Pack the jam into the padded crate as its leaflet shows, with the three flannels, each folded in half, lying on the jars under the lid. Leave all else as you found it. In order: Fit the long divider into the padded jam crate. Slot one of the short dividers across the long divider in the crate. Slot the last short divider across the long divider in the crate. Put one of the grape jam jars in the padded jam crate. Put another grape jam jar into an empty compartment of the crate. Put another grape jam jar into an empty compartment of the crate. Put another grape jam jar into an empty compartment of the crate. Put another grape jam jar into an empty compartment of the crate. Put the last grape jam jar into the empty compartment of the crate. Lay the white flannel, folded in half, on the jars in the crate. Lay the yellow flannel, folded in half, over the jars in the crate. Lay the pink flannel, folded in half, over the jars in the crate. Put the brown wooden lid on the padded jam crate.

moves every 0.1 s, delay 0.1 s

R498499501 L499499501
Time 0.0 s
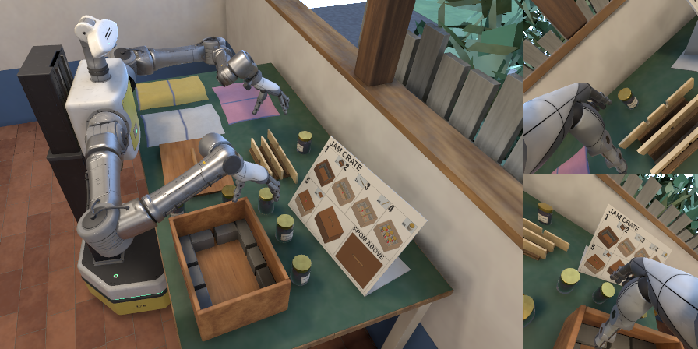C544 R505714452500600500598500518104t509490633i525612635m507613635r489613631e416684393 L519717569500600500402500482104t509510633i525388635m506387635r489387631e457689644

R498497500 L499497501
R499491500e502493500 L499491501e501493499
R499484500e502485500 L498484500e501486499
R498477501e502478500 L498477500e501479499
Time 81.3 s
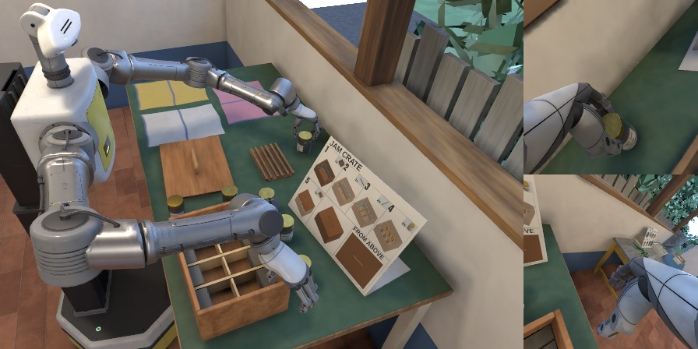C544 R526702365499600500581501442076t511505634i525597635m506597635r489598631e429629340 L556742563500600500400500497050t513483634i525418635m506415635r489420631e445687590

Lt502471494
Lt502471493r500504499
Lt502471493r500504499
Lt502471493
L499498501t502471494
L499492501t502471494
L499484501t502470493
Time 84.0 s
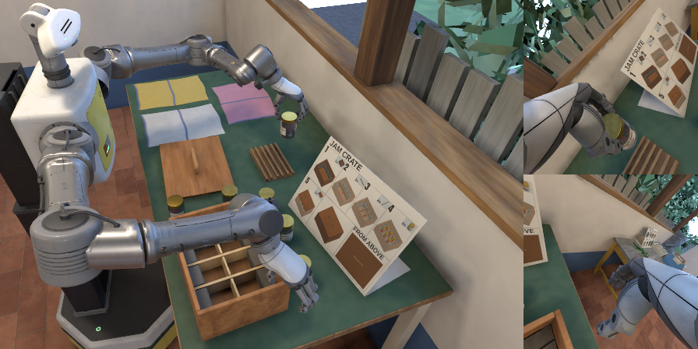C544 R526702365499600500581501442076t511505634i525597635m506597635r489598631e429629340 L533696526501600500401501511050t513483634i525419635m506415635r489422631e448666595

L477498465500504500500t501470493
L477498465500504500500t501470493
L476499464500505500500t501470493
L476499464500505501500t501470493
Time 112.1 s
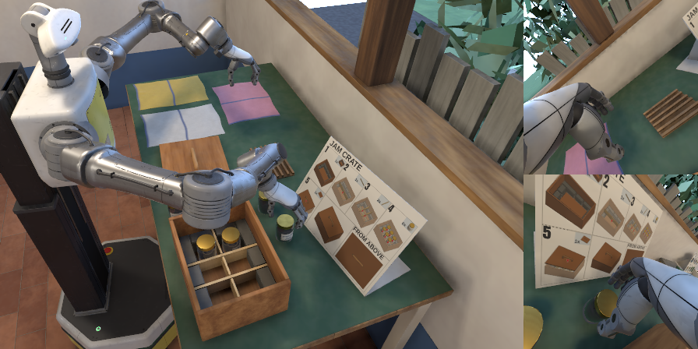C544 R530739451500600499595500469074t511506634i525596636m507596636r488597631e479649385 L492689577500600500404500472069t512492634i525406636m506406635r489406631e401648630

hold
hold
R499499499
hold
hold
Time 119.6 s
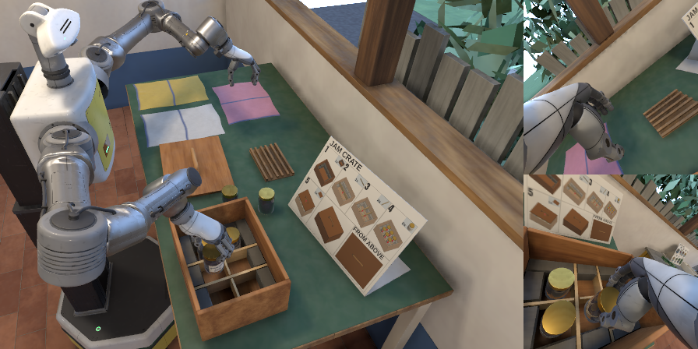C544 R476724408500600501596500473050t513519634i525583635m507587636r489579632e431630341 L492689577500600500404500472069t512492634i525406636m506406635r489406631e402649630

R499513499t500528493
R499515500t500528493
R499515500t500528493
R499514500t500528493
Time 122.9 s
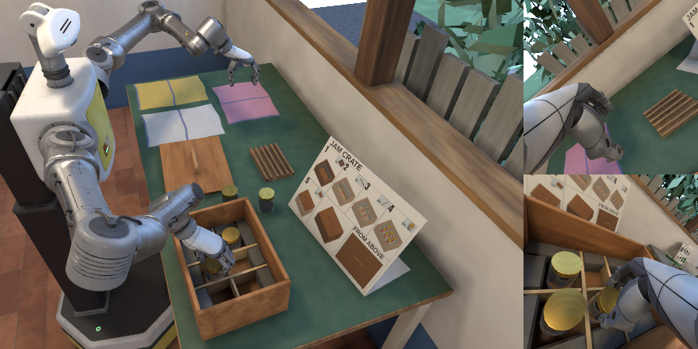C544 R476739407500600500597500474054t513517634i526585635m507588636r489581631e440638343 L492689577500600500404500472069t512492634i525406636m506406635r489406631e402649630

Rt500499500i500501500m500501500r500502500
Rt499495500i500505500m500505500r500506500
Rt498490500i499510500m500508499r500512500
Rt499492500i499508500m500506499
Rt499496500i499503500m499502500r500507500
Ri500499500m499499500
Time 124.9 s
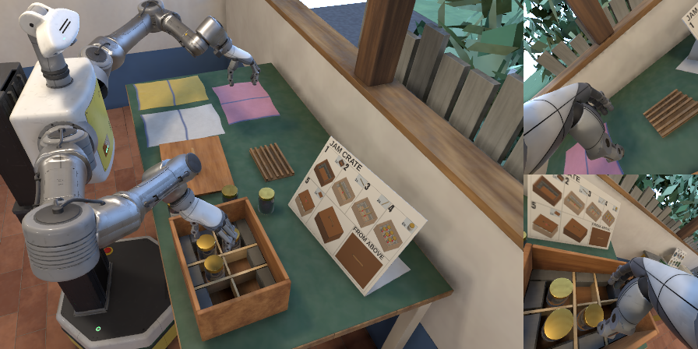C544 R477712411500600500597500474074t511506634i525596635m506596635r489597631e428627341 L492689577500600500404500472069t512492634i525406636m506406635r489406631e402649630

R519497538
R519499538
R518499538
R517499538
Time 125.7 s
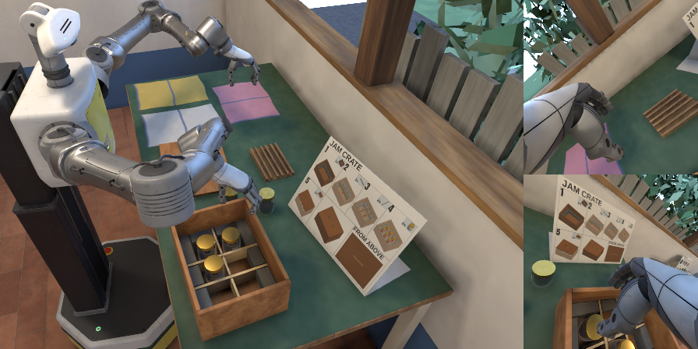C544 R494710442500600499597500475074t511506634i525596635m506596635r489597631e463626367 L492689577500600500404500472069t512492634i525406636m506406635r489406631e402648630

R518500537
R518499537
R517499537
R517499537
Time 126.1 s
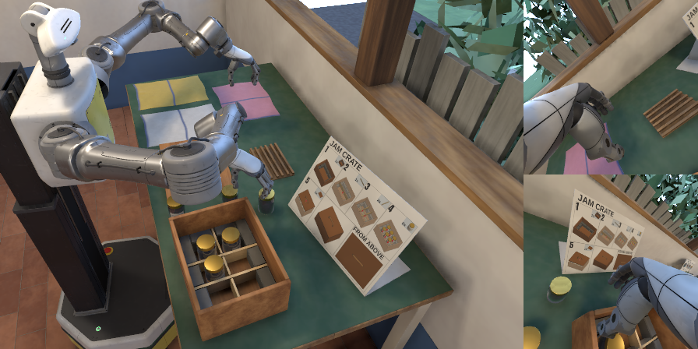C544 R503711458500600499597500475074t511506634i525596635m506596635r489597631e474628382 L492689577500600500404500472069t512492634i525406636m506406635r489406631e401648630

R518499536
R518500536
R517506534
R515515530
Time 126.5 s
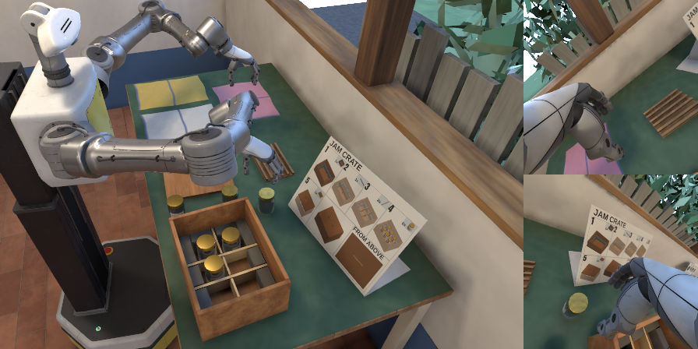C544 R511711474500600499597500475074t511506634i525596635m506596635r489597631e480630397 L492689577500600500404500472069t512492634i525406636m506406635r489406631e401648630

R510526519
R504534508e507521516
R501537500e505521509
R499534498
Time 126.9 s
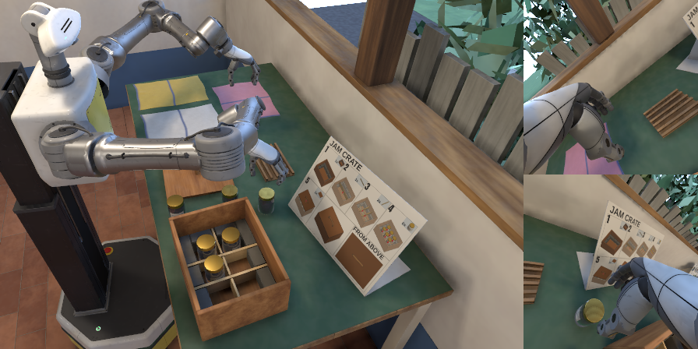C544 R515723482500600499597500475074t511506634i525596635m506596635r489597631e485637408 L492689577500600500404500472069t512492634i525406636m506406635r489406631e401648630

R499530498
R499526499
R499523499
R499519498
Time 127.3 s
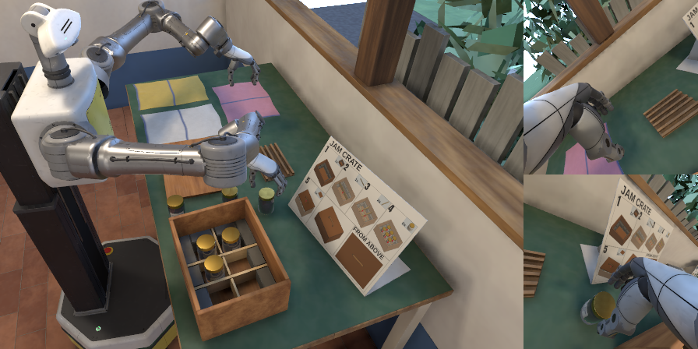C544 R515735482500600499597500475074t511506634i525596635m506596635r489597631e486645410 L492689577500600500404500472069t512492634i525406636m506406635r489406631e401648630

R499514499
R499511499
R499506499
hold
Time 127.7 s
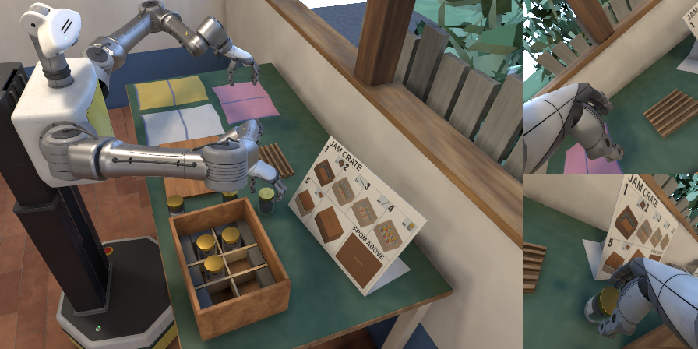C544 R515742481500600499597500475074t511506634i525596635m506596635r489597631e487649411 L492689577500600500404500472069t512492634i525406636m506406635r489406631e401648630

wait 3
Rt500503500i500498500m500498500r500498500
Rt501506500i500495500m500495500r500495500
Ri500495500r500495500
Rt501505500i500495500m500495500r500495500
Rt501505500i500495500m500495500r500495500
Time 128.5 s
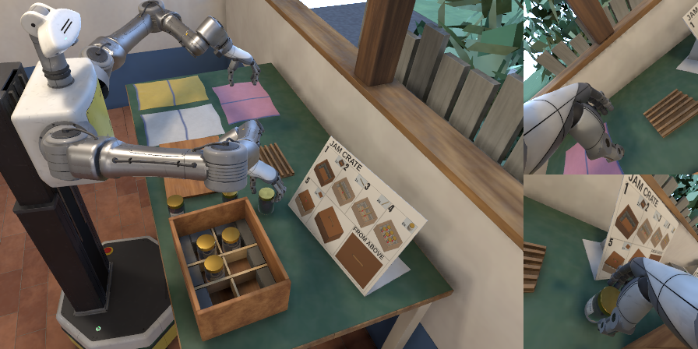C544 R515742481500600499597500475066t512510634i525592635m506592635r489592631e487650411 L492689577500600500404500472069t512492634i525406636m506406635r489406631e401649630

Rt501505500i500495500m500495500r500495500
Ri500495500m500495500r500495500
Rt501504500i500495500m500501500r500495500
Rt501504500i500495500m500501500r500495500
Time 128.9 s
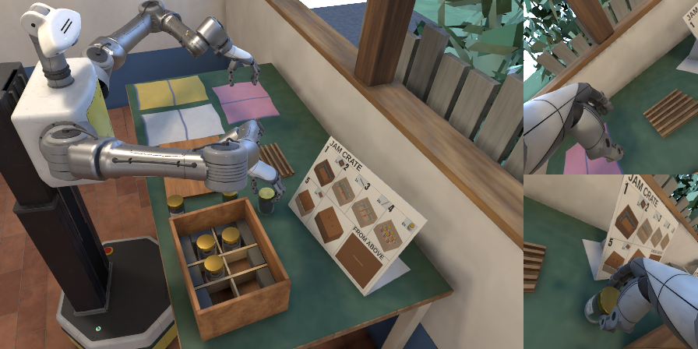C544 R515742481500600499597499475055t513516634i525586635m506588635r489587631e487650411 L492689577500600500404500472069t512492634i525406636m506406635r489406631e401649630

Ri500499500r500495500
Rt500504500i500497500m500497500r500498500
Rt501514498i499490499m500494499r500499500
Rt502525495i499484497m500491498
Rt502527494i498483497m500491498
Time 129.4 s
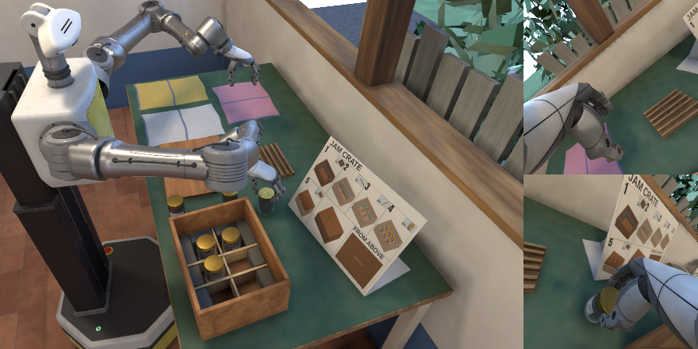C544 R515742481500600499597499475050t513519634i525584636m506587635r489581631e487650411 L492689577500600500404500472069t512492634i525406636m506406635r489406631e401649630

Rt502528493i498482496m500490498r500498500
Rt502528493r500497500
Rt502527493r500495499
Rt502527494i499482497r500495499
Rt502527494
Rt502528493
Rt502528493
R499498499t502528493
R499493499t502528493
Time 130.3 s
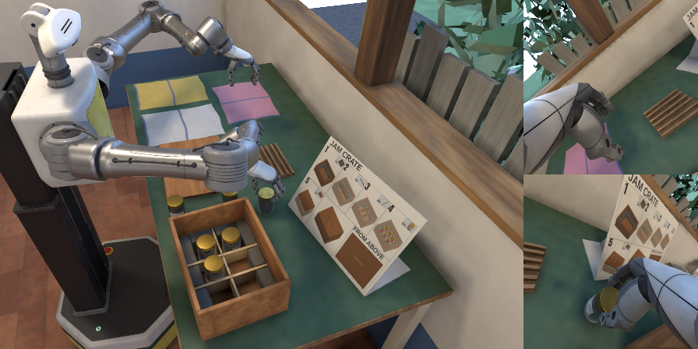C544 R515742481500600499597500475049t513519634i526583635m507587635r488579631e487650411 L492689577500600500404500472069t512492634i525406636m506406635r489406631e401649630

R499485499t502528493
R499475499t502528493
R499467499t502528493
R499461499t502528493
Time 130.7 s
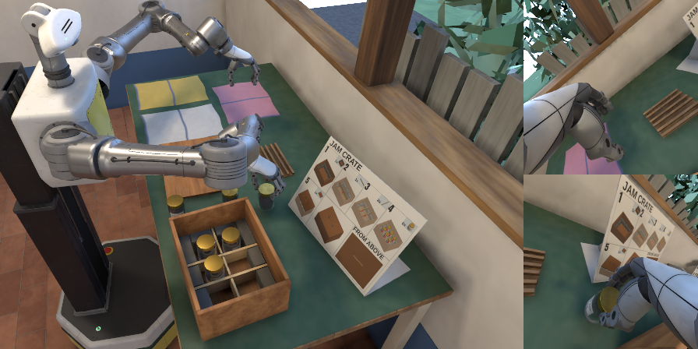C544 R515735481500600499597499475049t513519634i526583635m507587635r488579631e486646410 L492689577500600500404500472069t512492634i525406636m506406635r489406631e401648630

R499460498t502528493
R499459499t502528493
R499459499t501528493
R499458499t501528493
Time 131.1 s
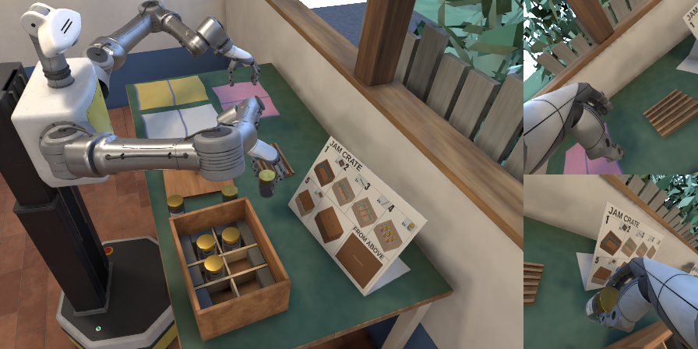C544 R515718481501600500597499475049t513519634i526583635m507587635r488579631e484636407 L492689577500600500404500472069t512492634i525406636m506406635r489406631e401648630

R500458498t501528493
R498460494t501528493
R496463488t501528493
R493472478t501528493
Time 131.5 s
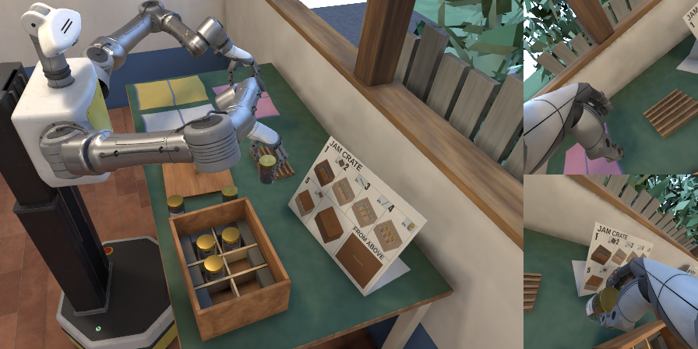C544 R514702480501600500597499475049t513519634i526583636m507587635r488579631e481627404 L492689577500600500404500472069t512492634i525406636m506406635r489406631e401648630

R490483468t501528493i497482496
R489492462t501528493
R488497461t501528493
R488499461t501528493r501497500
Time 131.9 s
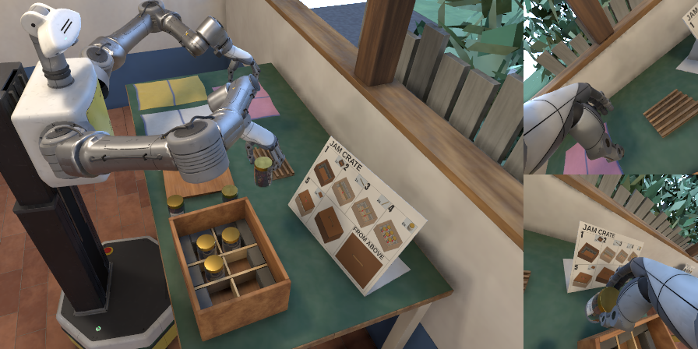C544 R510696467501600500597499475049t513519634i525583635m507587635r488579631e476622392 L492689577500600500404500472069t512492634i525406636m506406635r489406631e401649630

R488499461t501528493
R488498461500501501500t501528493
R488498461t501528493r501496499e478498466
R488499461t501528493e476499466
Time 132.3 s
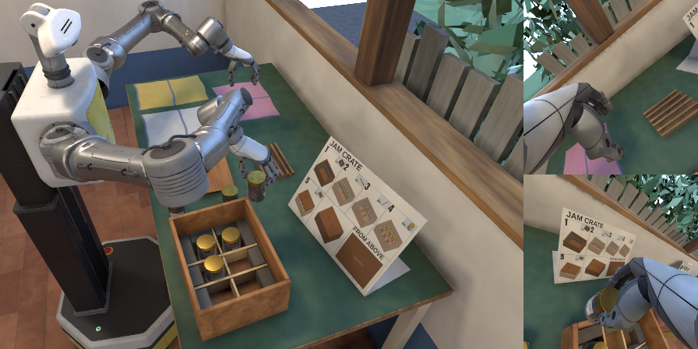C544 R505696451500600500597500474049t513519634i525583635m507587635r489579631e468622376 L492689577500600500404500472069t512492634i525406636m506406635r489406631e401649630

R488499462t501528493e474499467
R487499461t501529493
R488498461t501529493
R488498461t501529493
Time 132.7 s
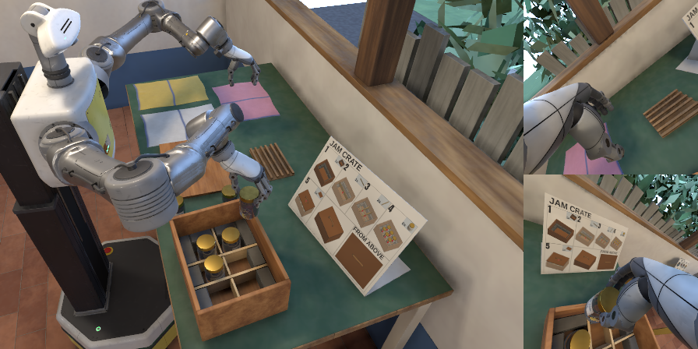C544 R500696434500600500597500474049t513519634i525583635m507587635r489579631e455621361 L492689577500600500404500472069t512492634i525406636m506406635r489406631e401648630

R488500462t501529493m500491499
R488507465t501529493
R490515469t501529493
R493525480t501529493
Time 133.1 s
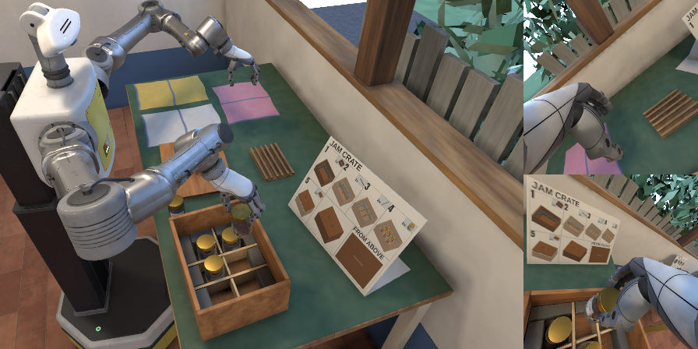C544 R495698419500600500597500474049t513519634i525583635m507586636r489579631e440623348 L492689577500600500404500472069t512492634i525406636m506406635r489406631e401648630

R496531490t501529493
R498532497t501529493
R499529500t501529493e513508505
R498525500t501529493e513507506
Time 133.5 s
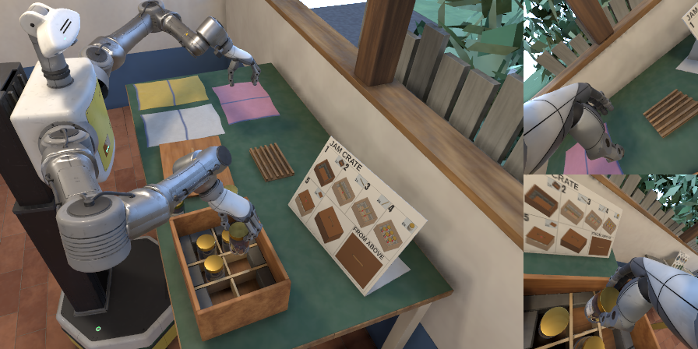C544 R494712415500600500597500474049t513519634i525583635m507586636r489579631e439628346 L492689577500600500404500472069t512492634i525406636m506406635r489406631e402649630

R498521501t501529493e512507505
R499517500t500529493e510507504
R499514500t500529493
R499510500t500529493
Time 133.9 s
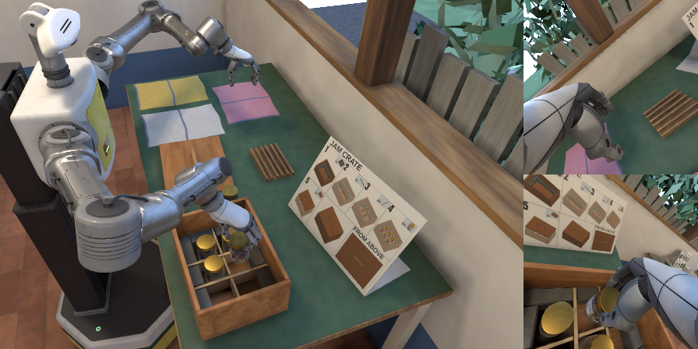C544 R494721415500600500597500474049t513519634i525583635m507586636r489579631e443631347 L492689577500600500404500472069t512492634i525406636m506406635r489406631e402648630

R498506500t500529493
R499501500t500529493
R499499500t500529493
Rt500529493
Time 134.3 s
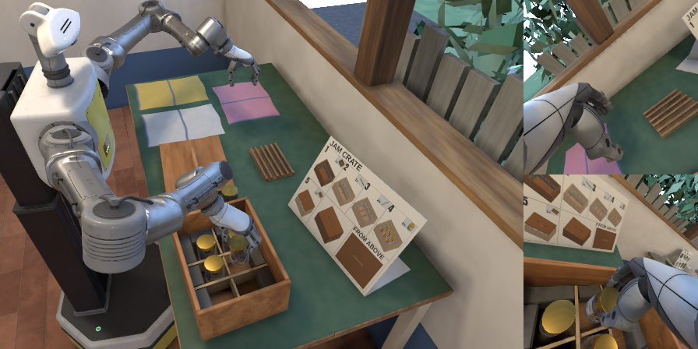C544 R494724415500600500597500474049t513519634i525583635m507586636r489579631e445632348 L492689577500600500404500472069t512492634i525406636m506406635r489406631e401648630

Rt500529493
Rt500529493
Rt500529493
R499498501t500529493
Rt500529493
Rt500529493
Rt500529493
Rt500529493
R498498500t500529493
R498501500t500529493i499483497
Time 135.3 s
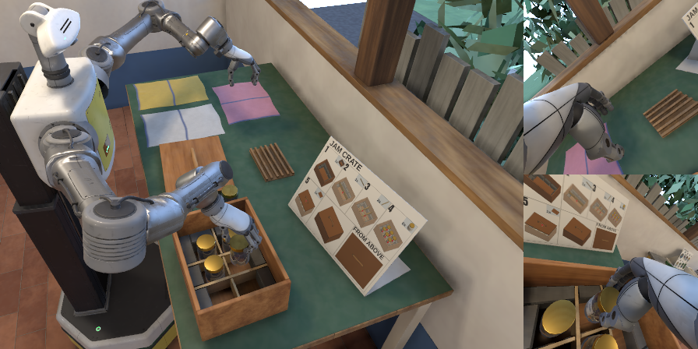C544 R494724415500600500597500474049t513519634i525583635m507586636r489579631e445632348 L492689577500600500404500472069t512492634i525406636m506406635r489406631e401648630

R499507501t500529493
R499513501t500529493
R499516501t500529493
R499515500t500529493
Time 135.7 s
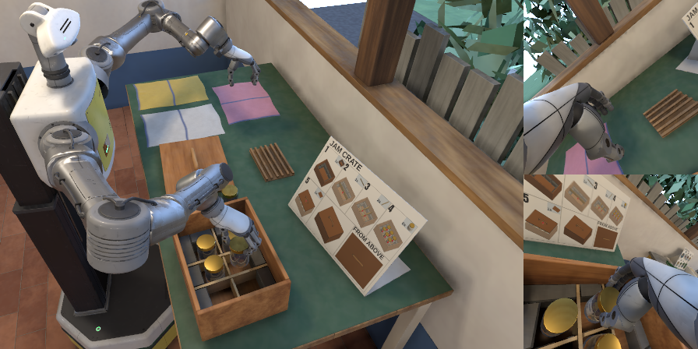C544 R494727415500600500597500474049t513519634i526583635m507587636r489579631e447634349 L492689577500600500404500472069t512492634i525406636m506406635r489406631e401648630

R498514500t500529493
R498511500t500529493
R499508500t500529493
R499504500t500529493
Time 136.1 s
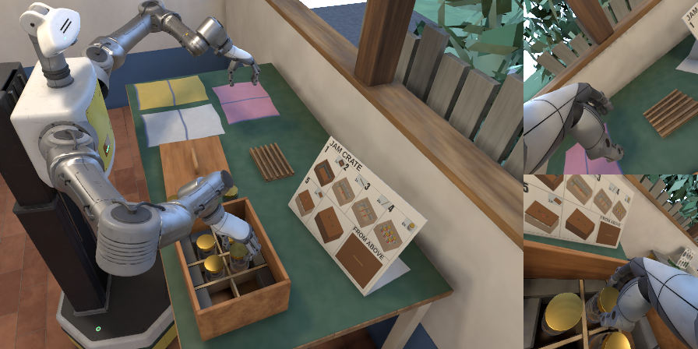C544 R494734415500600500597500474049t513519634i526583635m507587636r489579631e449637350 L492689577500600500404500472069t512492634i525406636m506406635r489406631e401648630

Rt500529493
Rt500529493
Rt500529493
Rt500529493
R500499500t500529493
R500502500t500529493
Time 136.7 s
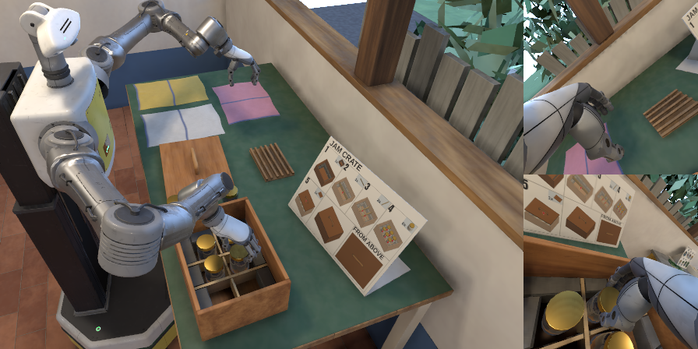C544 R494735415500600500597500474049t513519634i526583635m507587636r489579631e450638350 L492689577500600500404500472069t512492634i525406636m506406635r489406631e401648630

R499504500t500529493
R498504500t500529493
R498503500t500529493
R499503500t500529493
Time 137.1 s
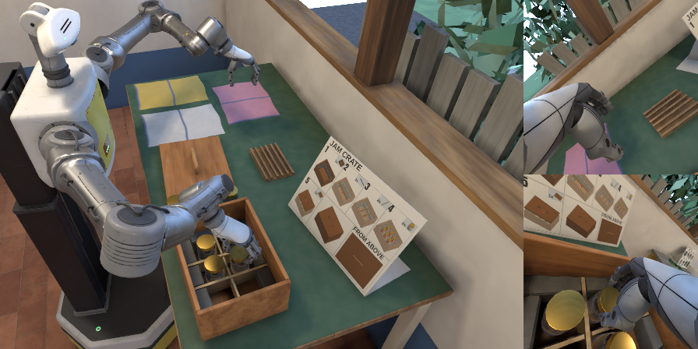C544 R494737415500600500597500474049t513519634i526583635m507587636r489579631e451639351 L492689577500600500404500472069t512492634i525406636m506406635r489406631e401648630

R499504500t500529493
R499504500t500529493
R499503500t500529493
R499498500t500529493
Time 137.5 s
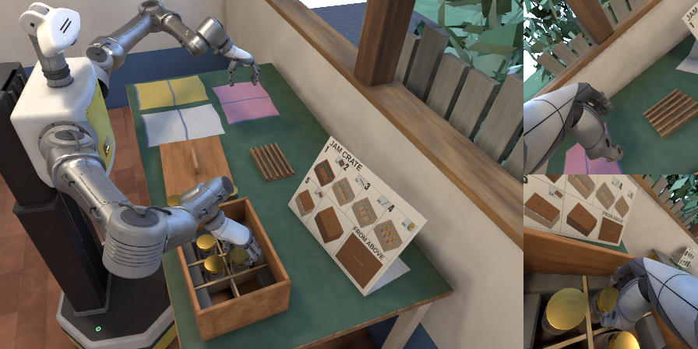C544 R494739415500600500597500474049t513519634i526583635m507587636r489579631e451640351 L492689577500600500404500472069t512492634i525406636m506406635r489406631e401648630

Rt500529493
Rt500529493
Rt500529493
Rt500529493
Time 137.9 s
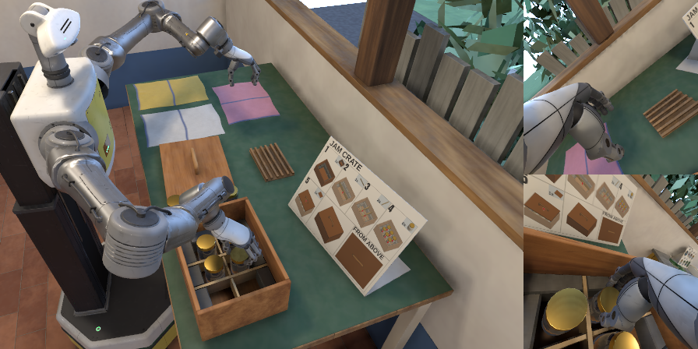C544 R494739415500600500597500474049t513519634i526583635m507587636r489579631e451640351 L492689577500600500404500472069t512492634i525406636m506406635r489406631e402648630

Rt500529493
R499499500t500516497i499490498m500495499r500498500
Rt500501500i500499500m500499500r500499500
Rt500499500i500501500m500501500r500501500
hold
Rt500500499i500501500m500501500r500502500
Ri500501500m500501500
Rt499496500i500504500m500505500r500505500
Rt498491501i499508500m500507500r500511500
Rm500507500r500512500
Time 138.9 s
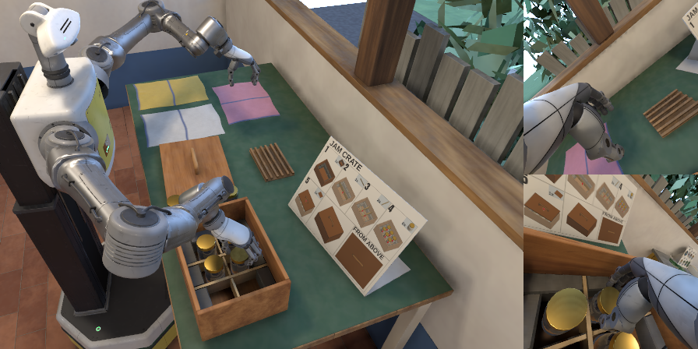C544 R494739415500600500597500474056t513516633i526586636m507590636r489582631e451640351 L492689577500600500404500472069t512492634i525406636m506406635r489406631e401648630

Rt499495500m499503500
Rm499500500
Rm500498500
Rt500501500m500498500
hold
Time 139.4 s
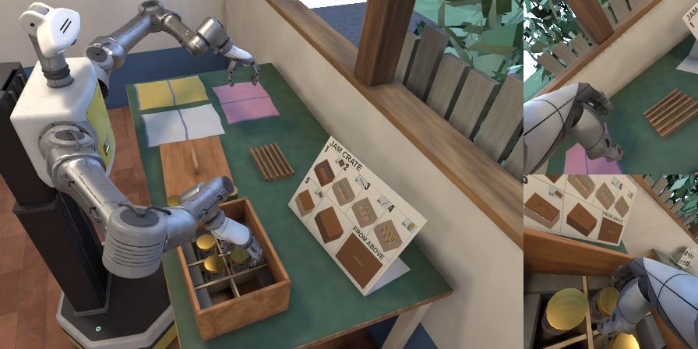C544 R494739415500600500597500474069t512508634i525593636m507595636r489594631e451640351 L492689577500600500404500472069t512492634i525406636m506406635r489406631e402648630

hold
R499493500t500497500i500503500m500502500r500503500
R499485500
R499476500
R498469500
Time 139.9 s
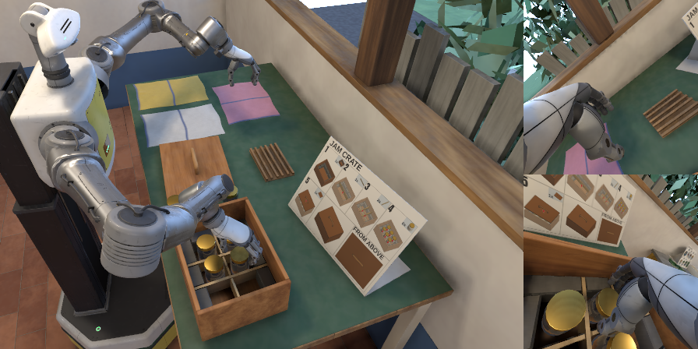C544 R494736415500600500597500474072t511507634i525595636m506595636r489596631e450639350 L492689577500600500404500472069t512492634i525406636m506406635r489406631e402648630

R498463499
R499460500
R498460506
R497464515501501500500
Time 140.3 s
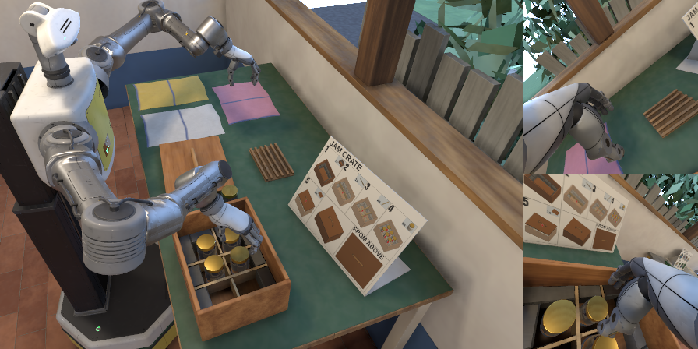C544 R494721415500600500597500474074t511506634i525596636m506596636r489597631e444632348 L492689577500600500404500472069t512492634i525406636m506406635r489406631e401648630

R495476527e518490517
R493488536500502500500
R493496541
R492499542500502500500
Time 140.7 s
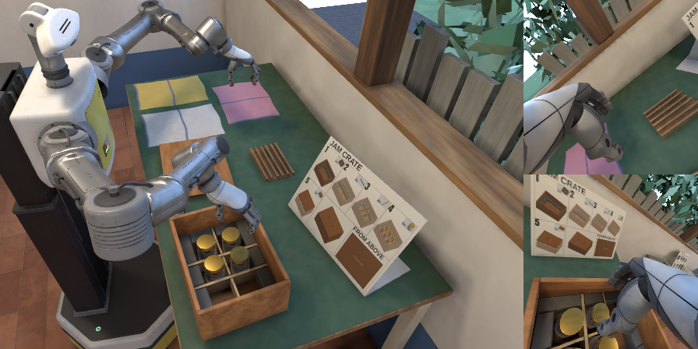C544 R492711426500600501596500472074t511506634i525596636m506596636r489597631e450628353 L492689577500600500404500472069t512492634i525406636m506406635r489406631e402649630

R492499542500502500500
R491499541
R491499542500501500500
R492500542500502500500e531503549
